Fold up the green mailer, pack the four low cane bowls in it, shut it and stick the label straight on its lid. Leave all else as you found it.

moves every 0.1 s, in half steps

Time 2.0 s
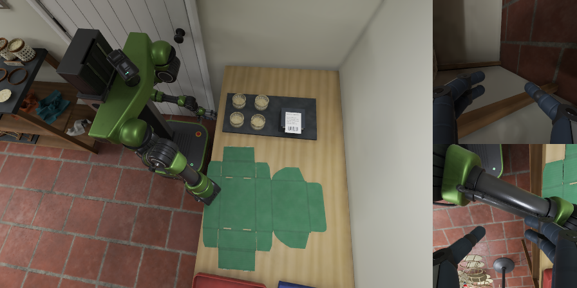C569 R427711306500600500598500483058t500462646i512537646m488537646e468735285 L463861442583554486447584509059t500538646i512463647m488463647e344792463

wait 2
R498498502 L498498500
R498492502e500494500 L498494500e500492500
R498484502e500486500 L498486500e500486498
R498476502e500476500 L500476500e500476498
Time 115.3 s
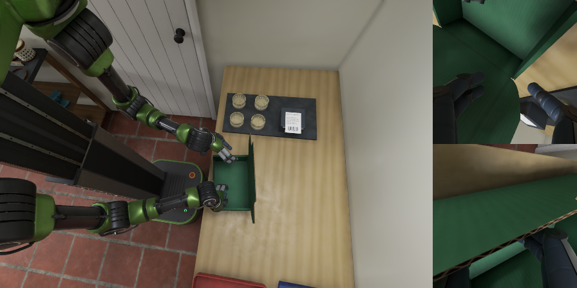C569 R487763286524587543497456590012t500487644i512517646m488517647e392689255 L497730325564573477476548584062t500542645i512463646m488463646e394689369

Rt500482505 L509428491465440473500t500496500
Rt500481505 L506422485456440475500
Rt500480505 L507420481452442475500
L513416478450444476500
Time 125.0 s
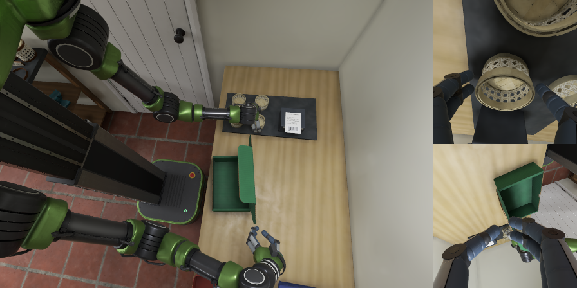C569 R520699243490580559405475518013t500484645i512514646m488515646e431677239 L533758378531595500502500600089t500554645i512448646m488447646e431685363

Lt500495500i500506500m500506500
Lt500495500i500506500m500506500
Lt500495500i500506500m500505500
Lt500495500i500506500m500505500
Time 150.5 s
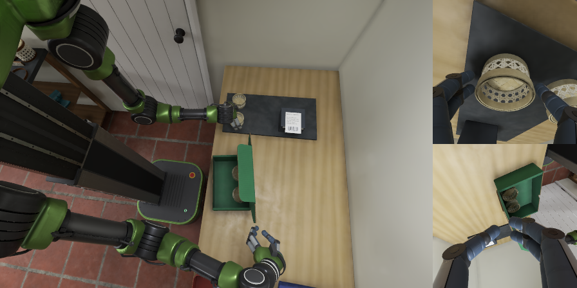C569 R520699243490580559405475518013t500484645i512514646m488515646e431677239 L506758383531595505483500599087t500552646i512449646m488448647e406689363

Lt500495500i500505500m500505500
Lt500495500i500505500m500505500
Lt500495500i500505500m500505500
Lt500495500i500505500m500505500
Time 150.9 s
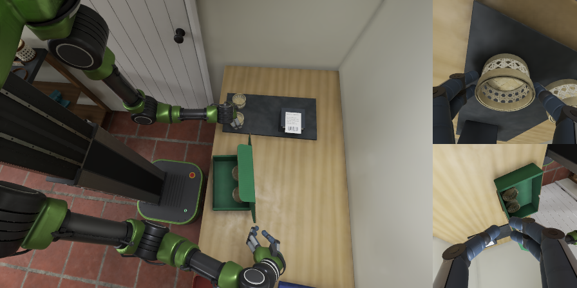C569 R520699243490580559405475518013t500484645i512514646m488515646e431677239 L506758383531595505483500599076t500547646i512454646m488454647e406689363

Lt500495500i500505500m500505500
Lt500495500i500505500m500505500
Lt500501500i500501500m500505500
Lt500499500m500501500
Lt500494500i500504500m500503500
Lt500489499i500507500m500506500
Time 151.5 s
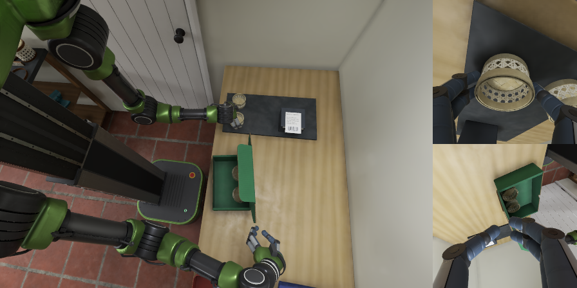C569 R520699243490580559405475518013t500484645i512514646m488515646e431677239 L506758383531595505483500599069t500544646i512457647m488458647e406689363

L498494500t500487498i500509499m500508499
L496462501i500510499
L491426497i500511499m500510499
L487390484500502498500t500489499
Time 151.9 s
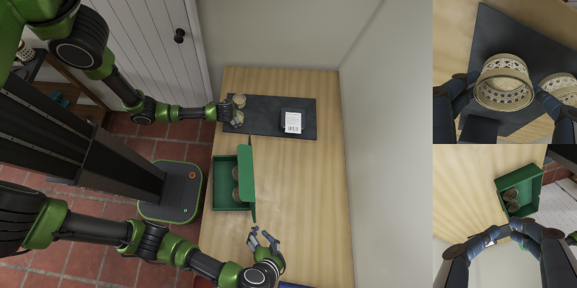C569 R520699243490580559405475518013t500484645i512514646m488515646e431677239 L505751383531595505483500599067t500542645i512457646m488458646e405689363

L480378463497504496500
L469400430495506495500
L454434402495506493500
L445464381495508493500
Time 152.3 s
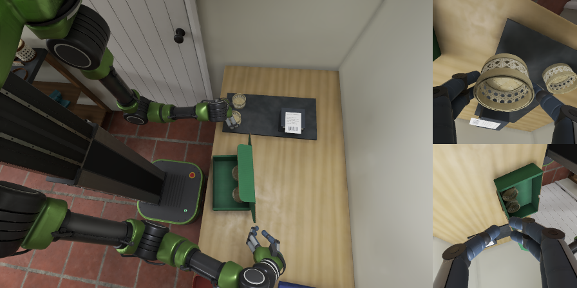C569 R520699243490580559405475518013t500484645i512514646m488515646e431677239 L500736371534594502486503599067t500542645i512457646m488458646e399689363

L439482372495508493500
L437488368495508493500
L436492366495506493500
L440492364495506493500
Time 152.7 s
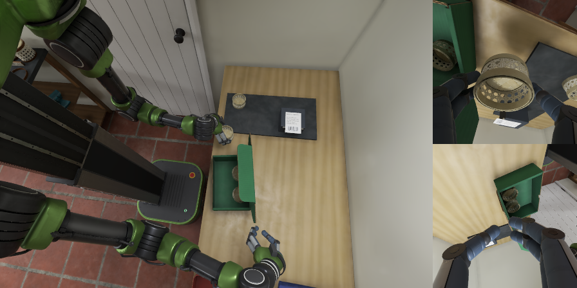C569 R520699242490580559405475518013t500484645i512514646m488515646e431677239 L490734349538592499490505599067t500542645i512457646m488458646e392689367

L446494363493508495500
L464498358493508495500
L483502355493508495500
L497504351495508493500
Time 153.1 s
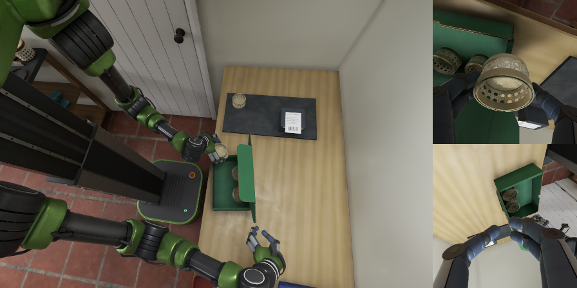C569 R520699243490580559405475518013t500484645i512514646m488515646e431677239 L484733326541591495494508599067t500542645i512457646m488458646e396689369

L505504349495508493500
L505504349495508493500
L503502350493506493500
L503502350493506493500
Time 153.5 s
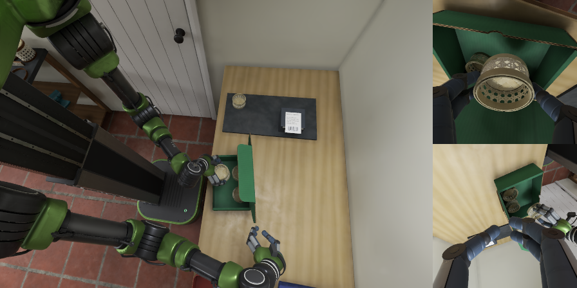C569 R520699242490580559405475518013t500484645i512514646m488515646e431677239 L485734301545589491498511599067t500542645i512457646m488458646e406689358

L502502360493506495500
L501500401495506497500
L500500447
hold
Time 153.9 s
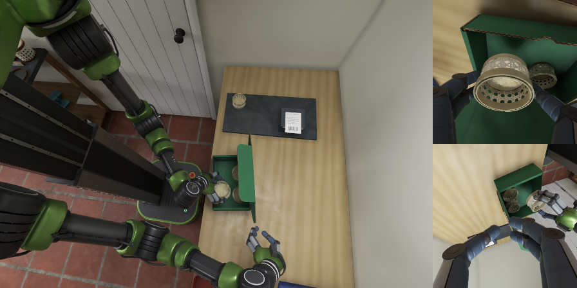C569 R520699242490580559405475518013t500484645i512514646m488515646e431677239 L485734285547588488501513599067t500542645i512457646m488458646e413687347

hold
hold
hold
hold
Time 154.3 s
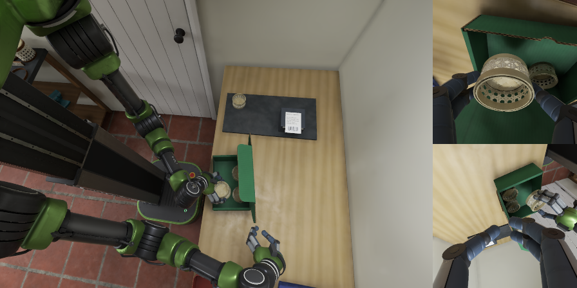C569 R520699242490580559405475518013t500484645i512514646m488515646e431677239 L485734285547588488501513599067t500542645i512457646m488458646e413687347

hold
hold
hold
L501530504507500507500
L501564504513500516500
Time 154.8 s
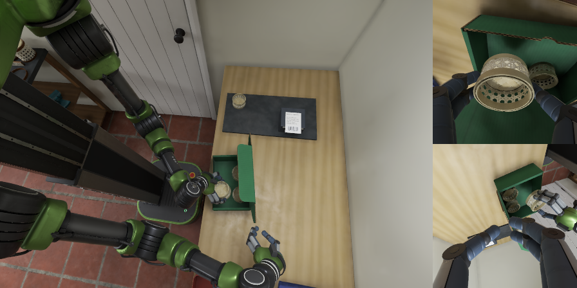C569 R520699242490580559405475518013t500484645i512514646m488515646e431677239 L485735285546588488501512599067t500542645i512457646m488458646e413687347

L502590502518500524500
L502596500518500525500
L504590499515500520500
L504580501510500515500
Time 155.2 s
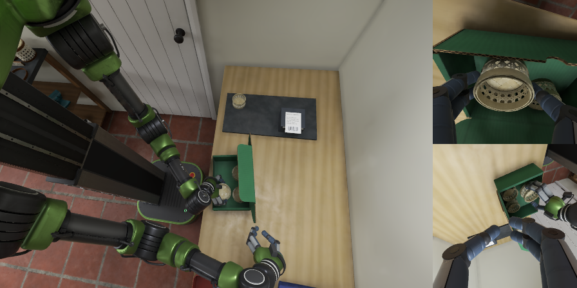C569 R520699242490580559405475518013t500484645i512514646m488515646e431677239 L486751285534594498500502600067t500542645i512457646m488458646e419685339

L509564503
L509548503
L507528503
L502514502
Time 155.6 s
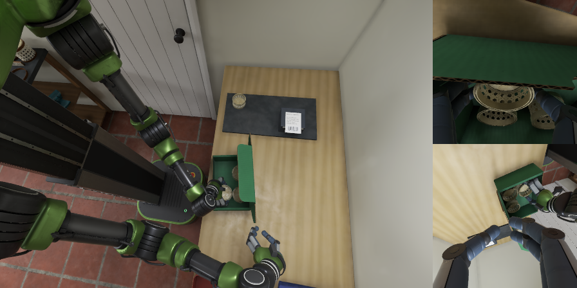C569 R520699242490580559405475518013t500484645i512514646m488515646e431677239 L487760285531595500500500600067t500542645i512457646m488458646e422683335

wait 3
Lt500494500i500505500m500505500
Lt500499500i500500501m500500501
Lt500501500i500498500m500498500
Lt500503500i500497500m500497500
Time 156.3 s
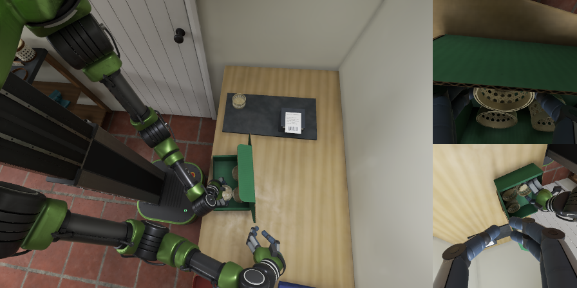C569 R520699242490580559405475518013t500484645i512514646m488515646e431677239 L488761285531595500500500600071t500544645i512455647m488457647e422683335

Lt500504500i500497500m500497500
Lt500507500i500494500m500494500
Li500496500
Li500498500
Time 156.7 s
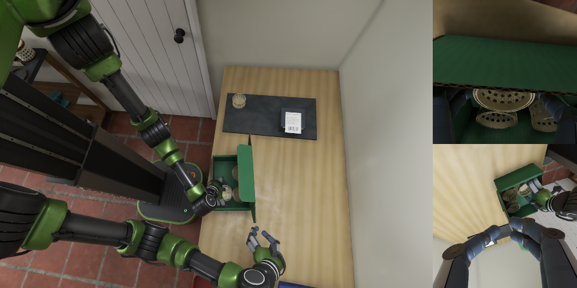C569 R520699242490580559405475518013t500484645i512514646m488515646e431677239 L488761285531595500500500600083t500551645i512450647m488451647e422683335

Lt500501500
hold
L496474503499500496500
L492434503497500492500
L489396510492500485500
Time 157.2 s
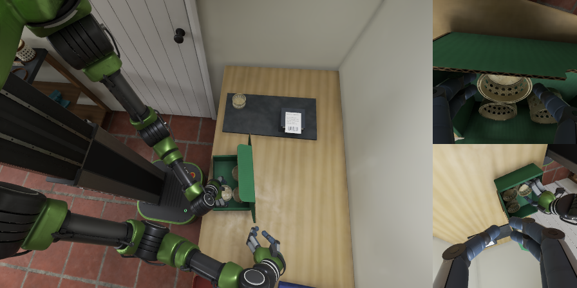C569 R520699242490580559405475518013t500484645i512514646m488515646e431677239 L487755285533594499500501600083t500551645i512450647m488451647e421684337

L489380520482500475500
L489396546480500475500
L491430584
L494462618495500495500
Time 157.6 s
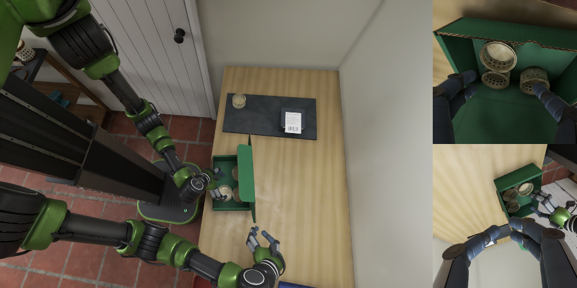C569 R520699242490580559405475518013t500484645i512514646m488515646e431677239 L486739293544589490501510599083t500551645i512450647m488451647e412688349

L495480636500500502500
L496486640503500504500
L494488641505500503500
L493488639505498503500
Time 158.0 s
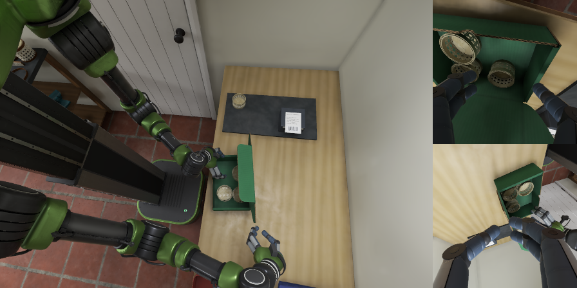C569 R520699242490580559405475518013t500484645i512514646m488515646e431677239 L486737316542591491502509600083t500551645i512450647m488451647e402689363

L491488639505498503500
L497490638505498503500
L508494639505500503500
L517498637505500503500
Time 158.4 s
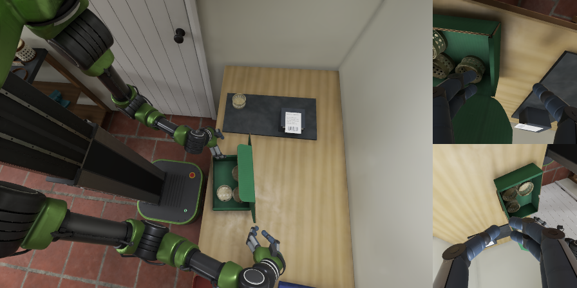C569 R520699243490580559405475518013t500484645i512514646m488515646e431677239 L486736339539592493501508600083t500551645i512450647m488451647e392688370

L523500636505500503500
L525502636507500503500
L528502637507500505500
L528502637
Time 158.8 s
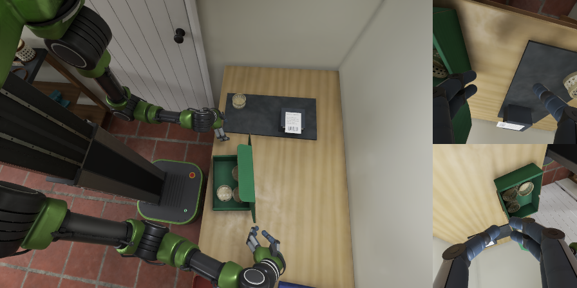C569 R520699242490580559405475518013t500484645i512514646m488515646e431677239 L491736361536593495501505600083t500551645i512450647m488451647e386688368

L528502637505498503500
L528502637505498503500
L528502637505498503500
L528502637505500505500
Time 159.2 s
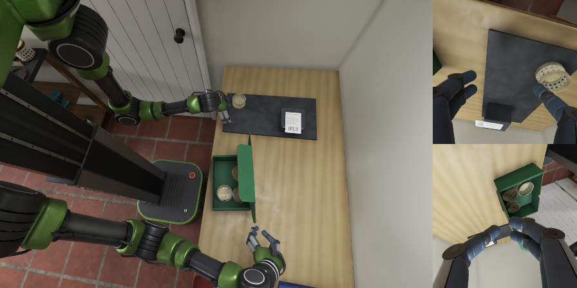C569 R520699242490580559405475518013t500484645i512514646m488515646e431677239 L496737384534594496501504600083t500551645i512450647m488451647e390688363

L528502637505500505500
L528502637507500505500
L530500637
L524500614505498503500
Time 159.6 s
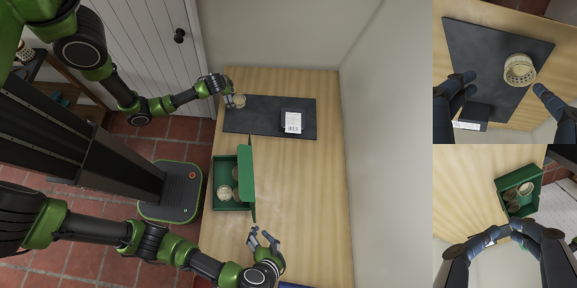C569 R520699243490580559405475518013t500484645i512514646m488515646e431677239 L501737406532595498501501600083t500551645i512450647m488451647e400689362

L515498572
hold
L499498506502500500500
L498498500
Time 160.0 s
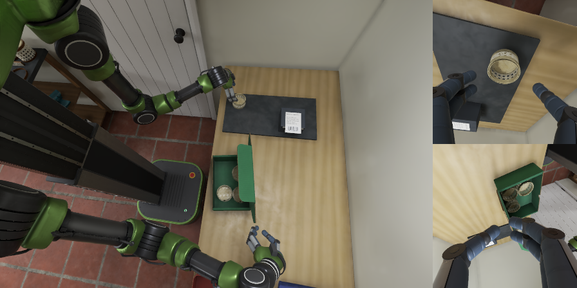C569 R520699243490580559405475518013t500484645i512514646m488515646e431677239 L502737413531595499500500600083t500551645i512450647m488451647e405689364

hold
L500502500t500504500i500496500m500496500
L508522501t500507500i500493500m500493500
L518546499i500494500
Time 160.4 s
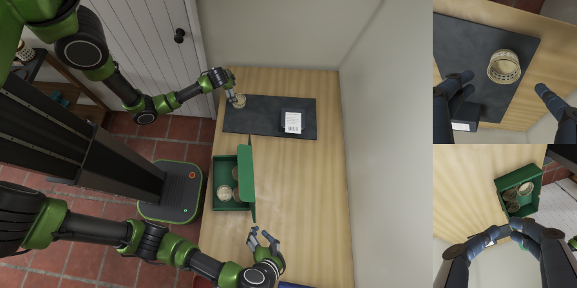C569 R520699243490580559405475518013t500484645i512514646m488515646e431677239 L503739413531595500500500600092t500555645i512446647m488446647e405689364

L524564500
L526570500
L522568501
L520562499
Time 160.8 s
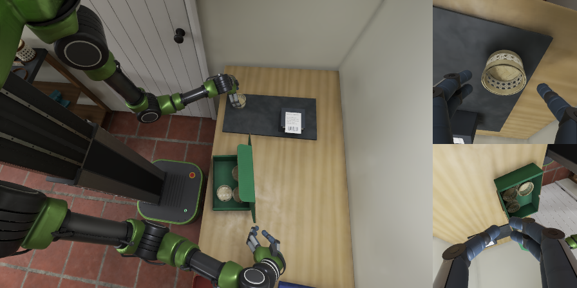C569 R520699243490580559405475518013t500484645i512514646m488515646e431677239 L507750413531595500500500600096t500557645i512444647m488444647e409689365

L516556499
L512550500
L508534499
hold
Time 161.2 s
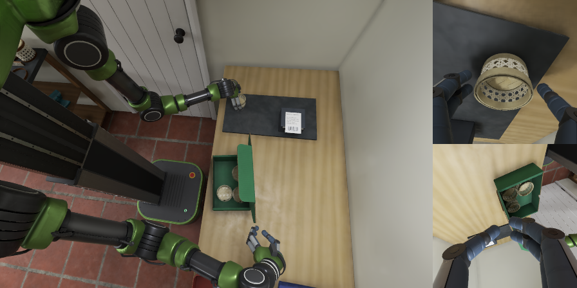C569 R520699243490580559405475518013t500484645i512514646m488515646e431677239 L510758413531595500500500600096t500557645i512444647m488444647e412689367

hold
hold
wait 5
Lt500494500i500504500m500504500
hold
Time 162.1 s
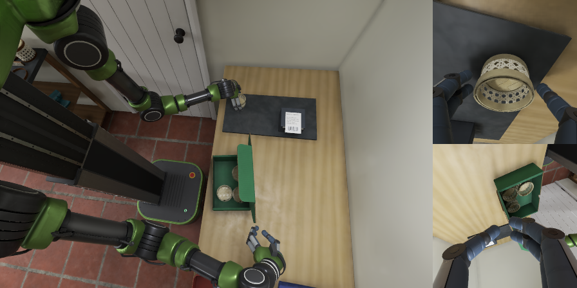C569 R520699243490580559405475518013t500484645i512514646m488515646e431677239 L510759413531595500500500600092t500555645i512446647m488446647e412689367

Lt500494500i500504500m500505500
Lt500494500i500505500m500505500
Lt500494500m500505500
Lt500494500i500505500m500505500
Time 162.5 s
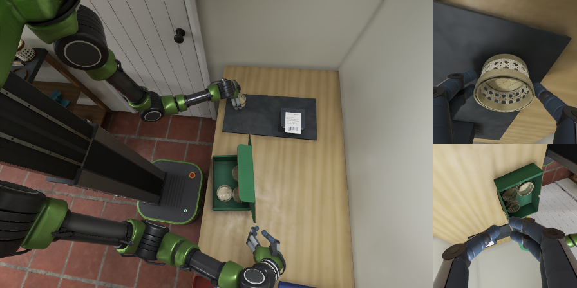C569 R520699243490580559405475518013t500484645i512514646m488515646e431677239 L510759413531595500500500600081t500548645i512450647m488451647e412689367

Lt500494500i500505500m500505500
Lt500494500i500505500m500505500
Lt500495500i500505500m500505500
Lt500499500i500500499m500505500
Lt500499500m500501500
Lt500494500i500504500m500503500
